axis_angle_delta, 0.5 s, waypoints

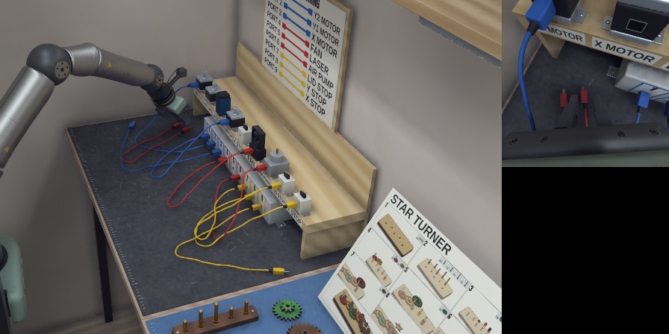R 472 -621 50, 29 -49 -82, -87 -50 0, 23. Camera -1267 -195 1025, 79 -30 -54, -33 -94 4

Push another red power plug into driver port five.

position: 0.4 0.0 -0.6; rotation: 0.00 0.00 1.00 0.5
